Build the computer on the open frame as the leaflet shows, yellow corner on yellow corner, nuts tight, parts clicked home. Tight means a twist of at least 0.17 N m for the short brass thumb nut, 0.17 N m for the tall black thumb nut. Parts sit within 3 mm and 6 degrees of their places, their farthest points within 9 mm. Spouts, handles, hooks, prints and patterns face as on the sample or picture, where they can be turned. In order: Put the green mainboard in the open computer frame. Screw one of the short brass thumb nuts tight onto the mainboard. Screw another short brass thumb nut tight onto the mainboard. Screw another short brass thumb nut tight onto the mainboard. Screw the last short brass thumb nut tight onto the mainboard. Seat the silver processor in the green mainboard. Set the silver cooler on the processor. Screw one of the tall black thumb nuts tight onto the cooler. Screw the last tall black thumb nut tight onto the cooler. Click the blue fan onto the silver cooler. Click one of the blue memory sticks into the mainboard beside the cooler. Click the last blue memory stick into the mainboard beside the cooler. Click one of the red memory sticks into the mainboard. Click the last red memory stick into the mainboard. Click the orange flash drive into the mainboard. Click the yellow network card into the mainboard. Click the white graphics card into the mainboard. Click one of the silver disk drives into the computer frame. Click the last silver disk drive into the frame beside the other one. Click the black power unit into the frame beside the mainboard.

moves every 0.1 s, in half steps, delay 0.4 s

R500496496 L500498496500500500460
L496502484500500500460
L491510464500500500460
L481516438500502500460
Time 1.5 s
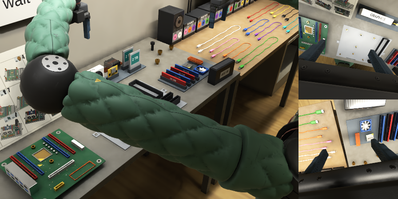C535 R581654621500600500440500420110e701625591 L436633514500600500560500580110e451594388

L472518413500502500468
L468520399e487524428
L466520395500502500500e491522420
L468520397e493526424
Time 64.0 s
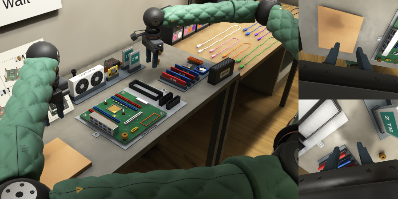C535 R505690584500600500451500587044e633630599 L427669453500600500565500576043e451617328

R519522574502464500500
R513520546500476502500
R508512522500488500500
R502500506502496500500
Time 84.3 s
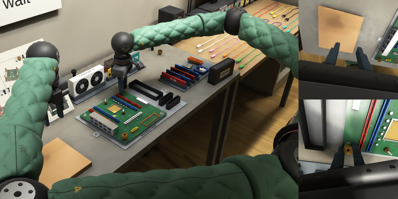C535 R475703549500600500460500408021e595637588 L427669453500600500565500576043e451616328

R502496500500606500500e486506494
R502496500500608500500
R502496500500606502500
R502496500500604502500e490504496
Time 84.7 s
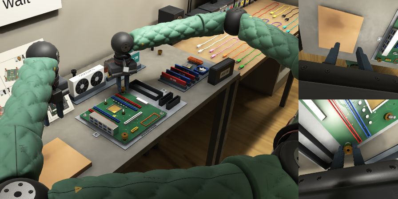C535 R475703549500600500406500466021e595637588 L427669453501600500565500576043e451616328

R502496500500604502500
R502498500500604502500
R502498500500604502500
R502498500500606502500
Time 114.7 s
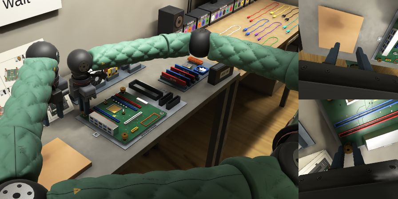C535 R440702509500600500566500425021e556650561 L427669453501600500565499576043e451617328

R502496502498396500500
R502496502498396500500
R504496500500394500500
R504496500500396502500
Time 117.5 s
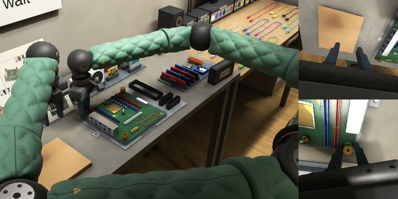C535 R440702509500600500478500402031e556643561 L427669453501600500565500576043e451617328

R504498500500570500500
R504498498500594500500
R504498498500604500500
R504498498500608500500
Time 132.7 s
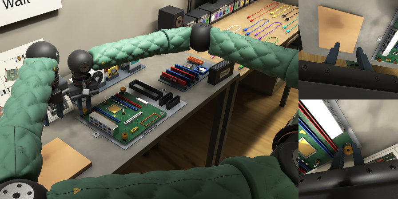C535 R440703509500600500410500457021e557643561 L427669453501600500565499576043e451617328

R504498498500606500500
R504498498500606500500
R504498498500608500500
R504498498500606500500
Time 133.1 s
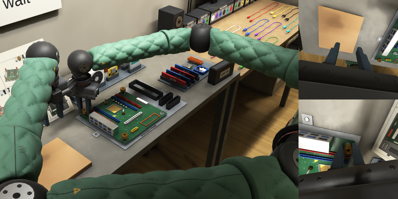C535 R440703509500600500407500536021e556644561 L427669453501600500565499576043e451617328

R504498498500606500500
R504498498498608500500
R504498498498608500500
R504498498500606500500
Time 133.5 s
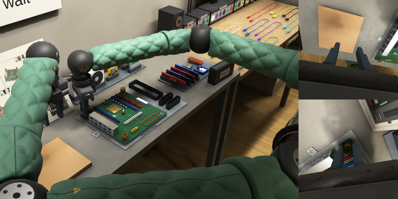C535 R440703509500600500461500592021e556645561 L427669453500600500565500576043e451617328

R504498498500608500500e488508488
R504498498498608500500
R504498498498606500500
R504498498500608500500
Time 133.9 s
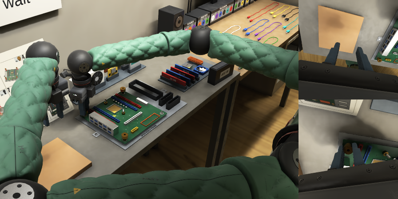C535 R440703509500600500539500592021e556647561 L427669453501600500565499576043e451617328

R504498498500608500500
R504498498500606500500
R504498498500608500500
R504498498500602500500
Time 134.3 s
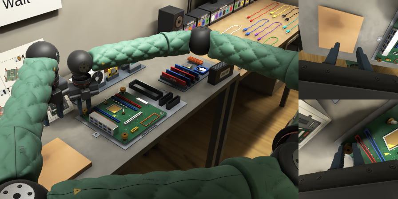C535 R440703509500600500594500534021e556647561 L427669453501600500565499576043e451617328

R504498498500590500500
R504498498500568500500
R504498498500536500500
R504498498500512500500
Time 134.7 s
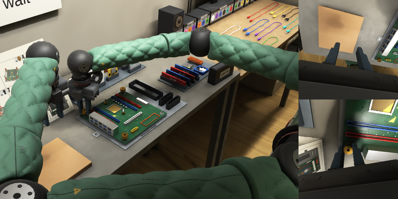C535 R440703509500600500590500457021e556649561 L427669453501600500565499576043e451617328

hold
hold
R504496500
hold
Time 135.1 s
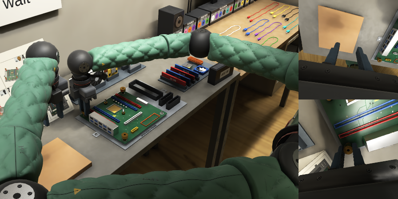C535 R440703509500600500566500425021e556650561 L427669453501600500565499576043e451617328

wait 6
R504496498500474500510
R504498498500444500500
R502498498500418500500
R502496500500400500500
R502496500500394500500
R504496500500394500500
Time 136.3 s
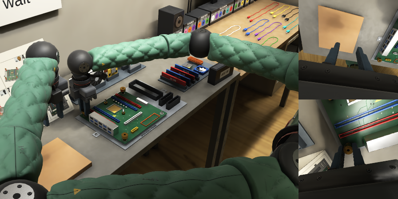C535 R440703509500600500572500430025e556650561 L427669453501600500565500576043e451617328

R504496500498394500500
R502496502498394500500
R502496502500394502500
R504496500500394502500
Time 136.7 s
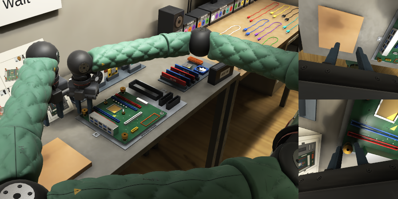C535 R440703509500600500600500493031e556648561 L427669453501600500565499576043e451617328

R504496500500394502500
R502496500500392500500
R502498500500392500500
R502498498500394500500
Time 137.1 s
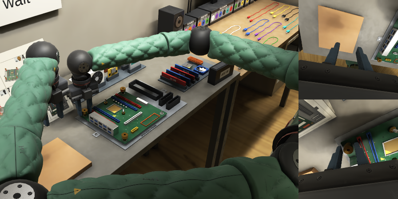C535 R440703509500600500573500568031e556647561 L427669453501600500565500576043e451617328

R504498500500394500500
R504496500500394500500
R504496500498392500500
R502496500498392500500
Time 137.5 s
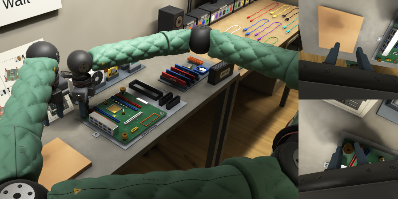C535 R440703509500600500511500599031e556646561 L427669453500600500565500576043e451617328

R502496500500394502500
R504496500500396502500
R504496500500412500500
R502496500500438500469
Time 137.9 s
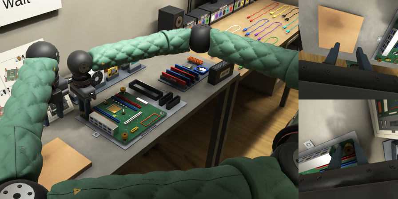C535 R440703509501600500428500569031e556645561 L427669453501600500565499576043e451617328

R502496500500490500500
R502496500500540500500
R504496500500576500500
R504496500500596500500
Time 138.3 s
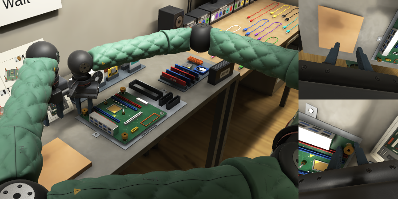C535 R440703509500600500400500500031e556644561 L427669453501600500565500576043e451617328

R504496500500606500500
R504496500500604500500
R504498500500604500500
R506498500500604500500
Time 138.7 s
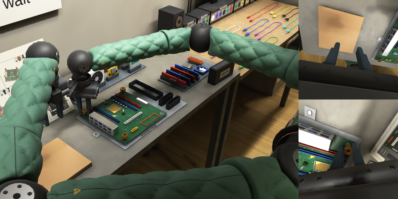C535 R440703509500600500402500520021e556644561 L427669453501600500565499576043e451617328

R506498500500604500500
R506498498500604500500
R506498498500604500500
R506498498500602500500
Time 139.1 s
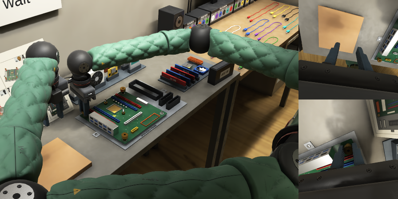C535 R440703509500600500446500584021e556645561 L427669453501600500565499576043e451617328

R506498498500592500500
R506498498500578500500
R506498496500566500500
R506496496500556500500
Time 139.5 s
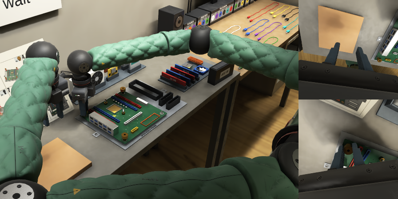C535 R440703509500600500521500598021e556646561 L427669453501600500565500576043e451617328

R506496496500550500500
R506496496500550500500
R504496496500550500500
R504496496500550500500
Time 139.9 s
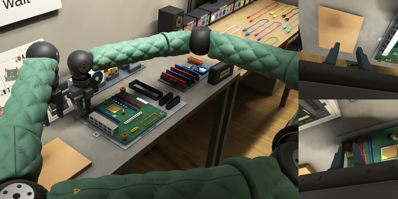C535 R440703509500600500574500568021e557648561 L427669453501600500565499576043e451617328

R504496496500550500500
R504496496500552500500
R504496496500552500500
R504496496500550500500
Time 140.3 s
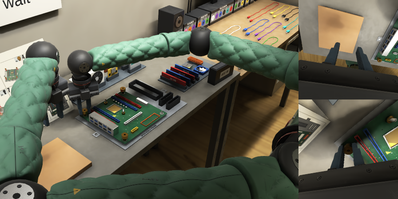C535 R440703509500600500594500535021e557648561 L427669453501600500565500576043e451617328

R504496496500550500500
R504496500500490500500
hold
hold
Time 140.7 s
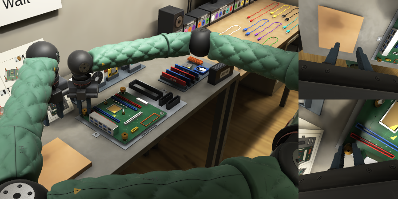C535 R440703509500600500600500497021e557649561 L427669453501600500565500576043e451617328

hold
hold
R504496500500510500500
R504496500500520500500
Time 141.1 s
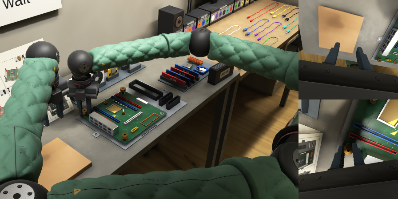C535 R440703509500600500600500492021e557649561 L427669453501600500565499576043e451617328

R504496500500516500500
R502496500500508500500
hold
hold
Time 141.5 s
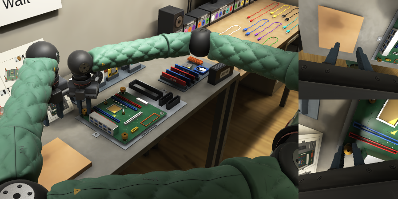C535 R440703509500600500599500488021e557649561 L427669453501600500565499576043e451617328

R504496500500502500513
hold
hold
hold
hold
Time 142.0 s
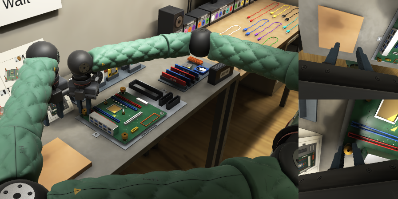C535 R440703509500600500599500483021e556649561 L427669453500600500565500576043e451617328

R502498500
hold
hold
hold
R504468500
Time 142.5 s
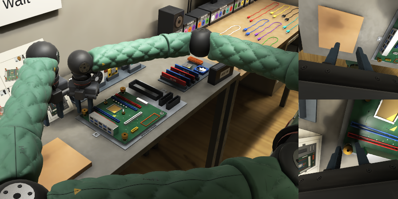C535 R440703509500600500598500482034e557649561 L427669453500600500565500576043e451617328

R504442504500498502500
R514432518500486502500
R525434536500472500500
R539438561500458500500
R547444579500446500510
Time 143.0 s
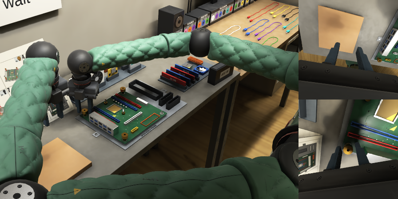C535 R440701509500600500598500482034e556648561 L427669453501600500565499576043e451617328

R552452587500440498500
R554458589500436498500
R552466591500434500500
R554470591500434500500
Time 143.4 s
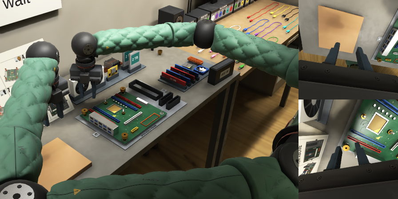C535 R445687517499600501600501502034e562641567 L427669453501600500565499576043e451617329

R556474593500434500500
R556476593500434500500
R556482593500434500500
R554486593500432500500
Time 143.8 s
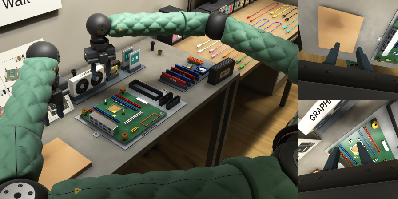C535 R456678537500600500587500549044e576637578 L427669453500600500565500576043e451617328

R554488593500432500500
R556490595500432500500
R556494593500434500500
R558498595502432500500
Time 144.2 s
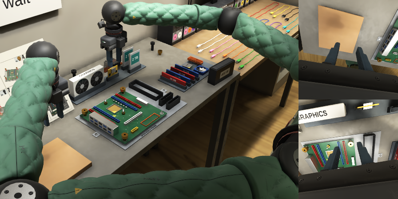C535 R467674558499600500553500585044e591635586 L427669453500600500565499576043e451617328

R556502591502434500500
R556504595500432500500
R556508595500432500500
R556512595500432500500
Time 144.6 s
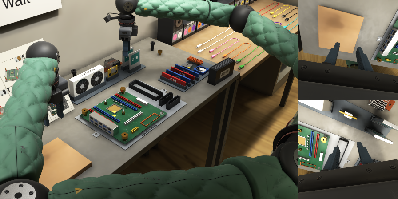C535 R479672579500600499504501600044e605635592 L427669453501600500565499576043e451617328

R556514593500432500500
R556518595502432500500e528508506
R554524591502434500500e524508506
R552528589500434500500e518508504
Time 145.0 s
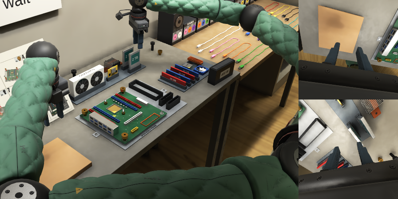C535 R491674600500600500455500589044e617636596 L427669453501600500565499576043e451617328

R554534591500434500500e514516502
R551536585500438500500
R549550579502442500500
R543556569502448500500
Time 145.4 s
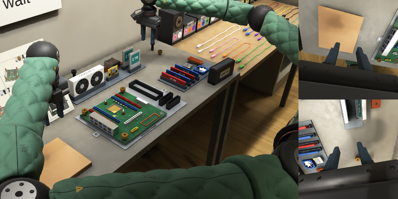C535 R502679620500600500417500556044e627637598 L427669453500600500565500576043e451617328

R531554549500464500500
R518542528500478500500
R506524510
R502504500
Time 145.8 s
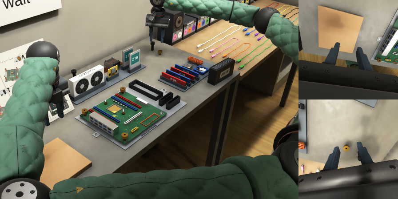C535 R512686638500600499401500516044e634640599 L427669453500600500565500576043e451617328

hold
hold
hold
hold
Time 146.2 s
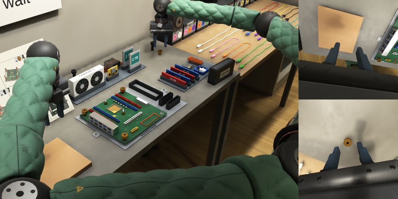C535 R517698648500600499400500492044e635644600 L427669453500600500565500576043e451617328

R500496496
hold
R500496496
hold
R500496498
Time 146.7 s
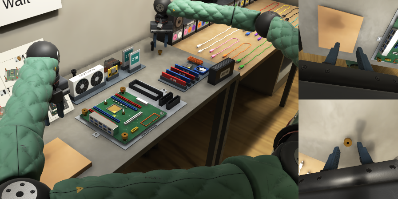C535 R517698648500600499400500492044e635644600 L427669453500600500565500576043e451617328

hold
Re478492498
Re480478498
Re480470498
Re480468496
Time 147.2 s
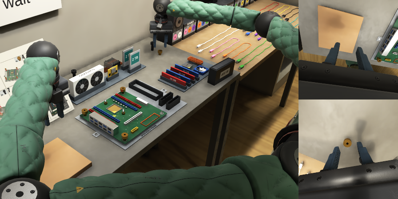C535 R517698647500600499400500492044e635644600 L427669453500600500565500576043e451617328

Re478468496
Re476466496 Le498504516
hold
hold
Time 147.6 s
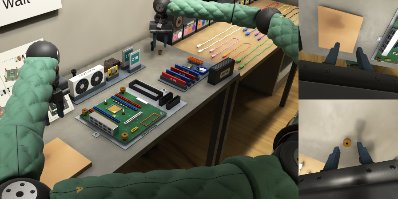C535 R517698647500600500400500492044e635639600 L427669453500600500565500576043e451617328

hold
hold
R506514498e480506498 Le494494516
R508532496e484512498
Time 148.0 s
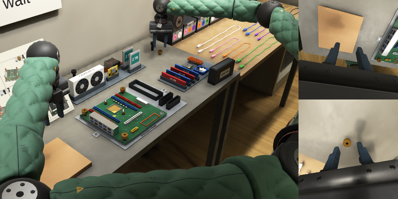C535 R517698648500600500400500492044e635632600 L427669453500600500565500576043e451617328

R506538496502500500500
R504534498
R500514498
hold
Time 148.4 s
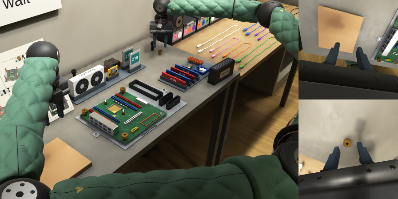C535 R517699647500600499400500492044e635632600 L427669453500600500565500576043e451617328

hold
R502494498500500502460
R502496498500500502460
R502498498500500500460
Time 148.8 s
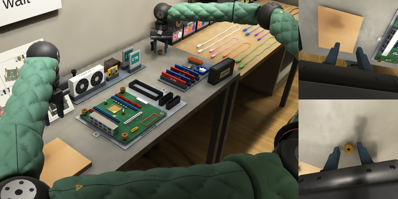C535 R518707647500600500400500492044e635634600 L427669453500600500565500576043e451616328

R500498498500500500477
hold
hold
hold
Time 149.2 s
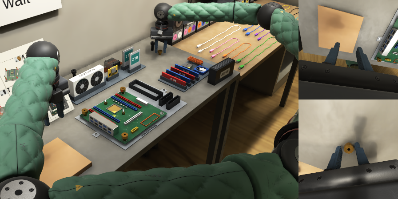C535 R518706647499600500400499492023e636634600 L427669453500600500565500576043e451616328

hold
R502470492500498500500
R500444484500494500500
R501432458500484500500
R499436430500474500500
R500448408500466500500
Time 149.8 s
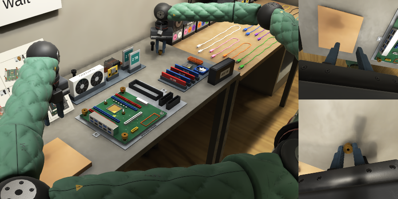C535 R518706647499600500400499492022e636634600 L427669453500600500565500576043e451616328

R498462396500462500500
R498476390498460498500e500490498
R498482392498460498500e492490500
R498484388498458500500e490496500
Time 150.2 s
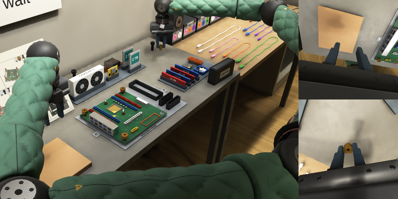C535 R517694639499600501402500480022e640630600 L427669453500600500565500576043e451616328

R498488390500458500500
R500494390500458500500
R496490386498458500500
R498494390498460500500
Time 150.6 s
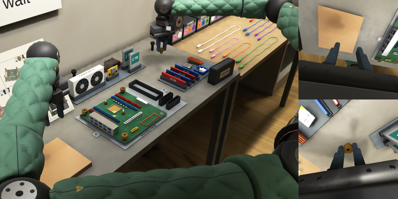C535 R517688615500600501412500452022e644627600 L427669453501600500565500576043e451616328

R498496390500460500500e468496497
R500496388500458500500
R500496390498458498500
R498498388498458498500
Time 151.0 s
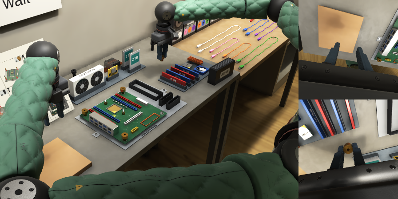C535 R517687591499600501432500427022e644626600 L427669453500600500565500576043e451616328

R498500390500458500500
R498502390500458500500e444502493
R500504390498460500500e442496491
R500506390498460500500
